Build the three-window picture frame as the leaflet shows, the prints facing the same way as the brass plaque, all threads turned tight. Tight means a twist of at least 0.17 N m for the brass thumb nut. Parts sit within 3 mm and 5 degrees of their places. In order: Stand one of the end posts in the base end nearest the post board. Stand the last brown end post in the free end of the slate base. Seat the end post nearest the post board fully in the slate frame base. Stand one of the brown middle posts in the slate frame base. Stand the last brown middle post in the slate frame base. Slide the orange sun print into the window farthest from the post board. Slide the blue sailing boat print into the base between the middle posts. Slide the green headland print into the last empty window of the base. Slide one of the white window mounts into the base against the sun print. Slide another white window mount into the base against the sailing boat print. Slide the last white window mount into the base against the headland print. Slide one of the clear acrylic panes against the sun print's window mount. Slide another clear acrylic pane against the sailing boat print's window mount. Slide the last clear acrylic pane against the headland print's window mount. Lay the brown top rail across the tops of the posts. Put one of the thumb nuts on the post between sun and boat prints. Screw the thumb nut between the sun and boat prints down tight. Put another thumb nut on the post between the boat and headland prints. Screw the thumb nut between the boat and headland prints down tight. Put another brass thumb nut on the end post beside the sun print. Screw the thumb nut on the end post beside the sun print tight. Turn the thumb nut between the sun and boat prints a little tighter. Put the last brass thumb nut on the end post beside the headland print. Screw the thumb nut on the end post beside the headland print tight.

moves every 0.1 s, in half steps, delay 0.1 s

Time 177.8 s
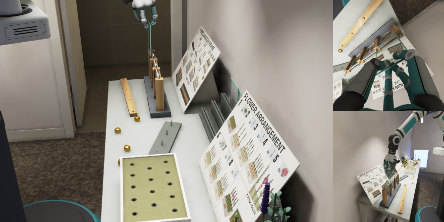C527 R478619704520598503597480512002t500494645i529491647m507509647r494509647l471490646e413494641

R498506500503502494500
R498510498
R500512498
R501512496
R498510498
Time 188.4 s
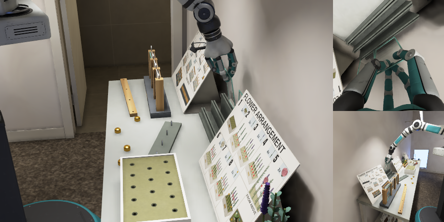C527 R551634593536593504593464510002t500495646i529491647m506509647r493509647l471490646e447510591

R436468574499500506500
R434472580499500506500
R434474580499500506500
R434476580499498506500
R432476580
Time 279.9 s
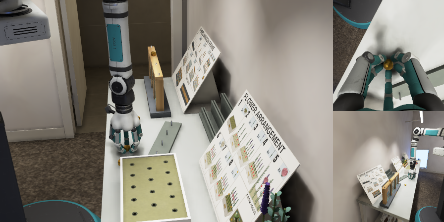C527 R461693562500600500599500483026t500480647i520494647m512517647r487518647l480494647e451529565

Ri494502500m496495500r504495500l506502500
Rt500502499i497501499m498497499r502498499l503501499
Rt500506496i492502495m495493495r505493495l508503495
Rt500511494i486504491m491488491r508489491l514504491
R496500499t500512494i484505490m490486490r510487491l516505490
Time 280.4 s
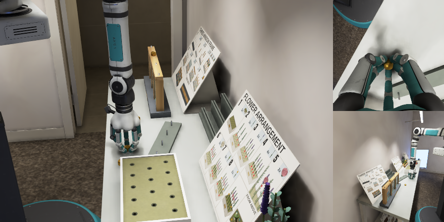C527 R462693562500600500599500484020t500482647i517495647m511514647r489515647l483494647e451529565

R496488499
R498472502500496500500t500511494r509488492
R499446504500476498500
R498426510498452500500
R504412523500432500500
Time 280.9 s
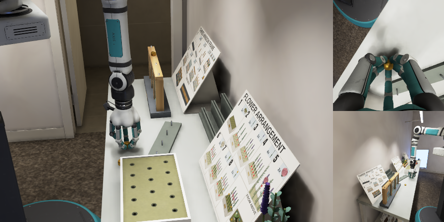C527 R461685562501600500600499496019t500482646i517495647m510514647r489514646l484494646e448519566

R507408540500422500500
R511418555500418500500
R513430563500416502500
R515444567500410502500
R516452570500408500500
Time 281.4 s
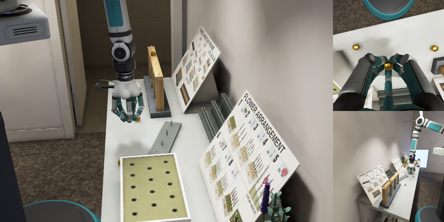C527 R465664575501600499576500565019t500482646i517495647m510514647r489514646l484494646e441501580

R519460578500406500500
R522462587500408500500
R523466593500412500500
R522470595502416500500
R522472597502418500500
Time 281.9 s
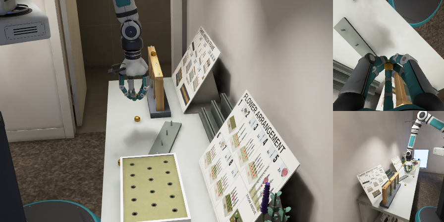C527 R471654600501600500494500600019t500482646i517495647m510514647r489514646l484494646e437495597

R522472597500418500500i484503491r510489492
R524470595500418500500
R524470595500418500500
R524472595500418500500
R522472595500416500500
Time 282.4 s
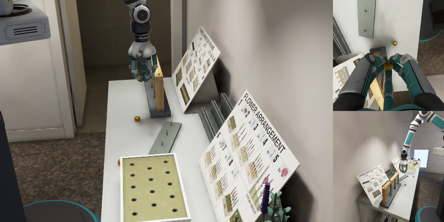C527 R477646627501600499426501568019t500482646i517494647m511514647r490515646l483495646e432493612

R521474591502412502500
R520478585502406502500
R520482572502404500500
R517486566500410498500
R517492568500434500500
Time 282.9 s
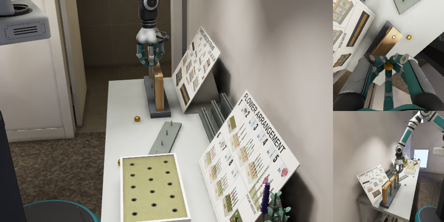C527 R482642647500600499400500498019t500482646i517494647m511514647r490515646l483495646e430496622

R516498570502458500500
R514506551502476500500
R506512525500486500500
R503508509
R500502500502498498500
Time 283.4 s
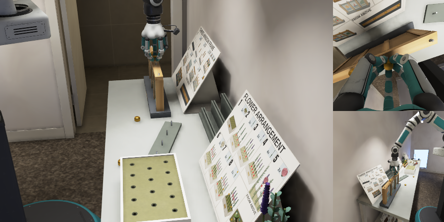C527 R485643661500600499406500467019t500482646i517494647m511514647r490515646l483495646e431501628

hold
hold
hold
Ri485505491m489487490r508488492l515504492
R501496496
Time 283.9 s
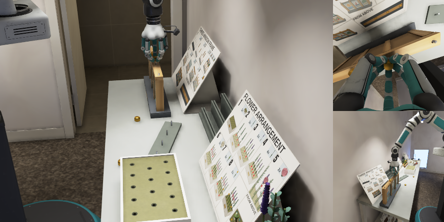C527 R485643661501600500406500467019t500482647i517495647m510514647r489514646l483494647e431501628

R501496494
hold
hold
hold
R498500498i484503491r510489492l515506491
R500504498
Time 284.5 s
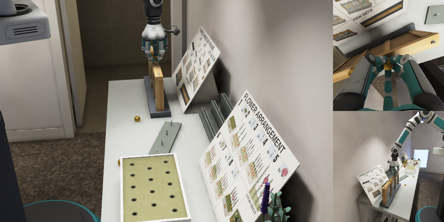C527 R486643661501600500406501467019t500482647i517495646m510514647r489514646l483494647e431501627

R503506496500502500500
R503506496
R500506498
R498506498
R498508498
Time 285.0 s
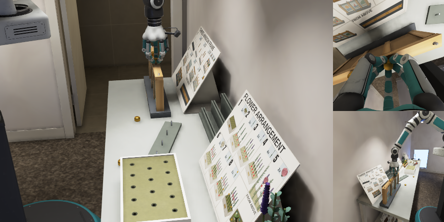C527 R486646661501600500405500468019t500482647i516495646m510514647r489514646l483494647e432502628

R499506496
R498504498
hold
hold
hold
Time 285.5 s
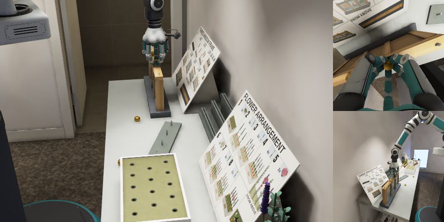C527 R486647661501600500405500468019t500482647i516495646m510514646r489514646l483494647e432503628

Rm491487491r509489493
R499498496500504500500
R498498498500528500500
R498498498500556500500
R498498498500582500500
R498498498500598500500
R498498498502606500500i485505491m488488491l516503491
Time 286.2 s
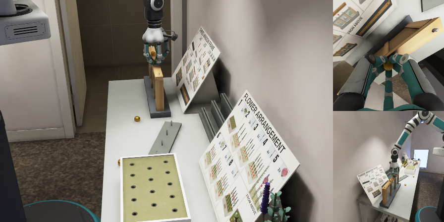C527 R486647661500600500401501514019t500482647i516493646m512513647r490515646l483496647e432504628

R498498498502608500500
R498498498500608500500
R498498498500608502500i486506491l516502491
R498498498500608500500
R498498498500608500500
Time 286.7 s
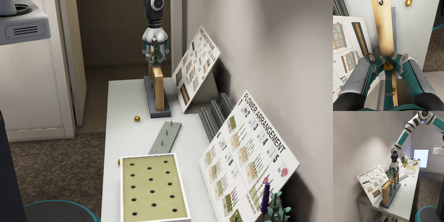C527 R486647661500600500467500594019t500482646i516494646m511513647r490515646l483495647e433504628

R498498498500608500500
R500498498500610500500
R500498498500608500500
R501498496500608500500
R501498496500608500500i486506492m488489491r508488493l516501491
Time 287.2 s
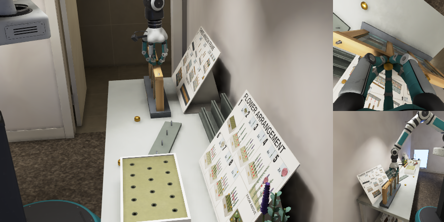C527 R486647661500600499553501585019t500482647i516494646m511513647r490515646l483495646e433504628

R499498496500608500500
R499498496502608500500
R499498496500608500500
R499498496500608500500i485504491m489487491l515504491
R499498496500608500500
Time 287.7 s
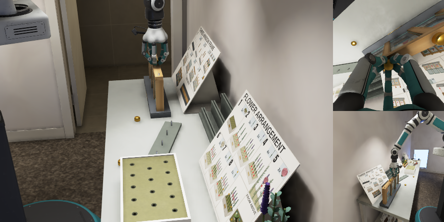C527 R486647661499600500600501501019t500482646i517496646m510514647r489514647l484493646e433504628

R499498496500608500500
R499498496500608500500
R499498496500608500500
R499498496500608500500i484503492m490487491r509490493l515505492
R499498496500608500500
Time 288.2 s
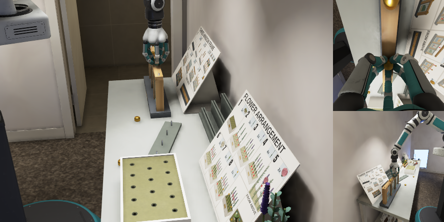C527 R486647661500600500546500411019t500482647i517495646m510514647r489514646l484493646e433504628

R499496496500608500500
R499498496500610500500
R499498496500608500500
R496496497498602500500
R498498498498594500500
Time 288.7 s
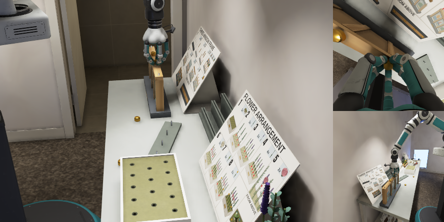C527 R486647661500600500452500412019t500482647i517494647m510514647r489514646l483494647e433504628

R498498498500568500500
hold
R499498496500506500500
hold
R499496496500500500500i486504492m490488492l515505491
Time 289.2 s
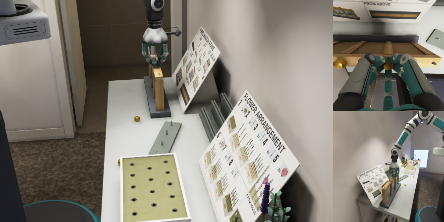C527 R486647661500600500428500431019t500482647i516494647m510514647r489514647l483494647e433504628

R499498496t500505497i493502496m495494496r504495497l507502496
R498498498500496500500t500499500i499500500m499500500r500500501l500500501
R498498498500488500500i501500500m500501500r500501500l499500500
R498498498500476500500m500501500r500501500
R498498498500458500500t500500499i500500499m501501499r500501499l500500499
R498498498500436500500t500499499i501499499r499501499l499500499
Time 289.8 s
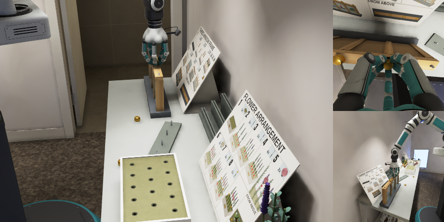C527 R486647661500600500447500415023t500480647i519494647m511516647r489516647l481493647e433504628

R498498498500416500500t500496500i503498500m502502500r498503500l497499500
R498498498502402500500t500496500i503498500m502502500l497499500
R498498498502394500500t500498500
R501498496500392500500i501500500m501502500l499500500
R501498496500392500500t500501500
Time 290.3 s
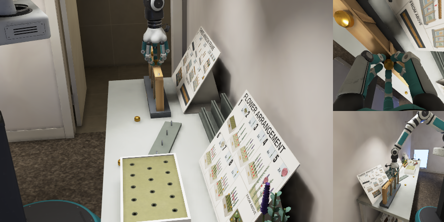C527 R486647661500600500526500404030t500476646i522492647m513518646r487518647l478492647e433504628

R500498498500392500500
R498498498500392500500
R498498498502392500500
R500498498502392500500
R500496498500392500500
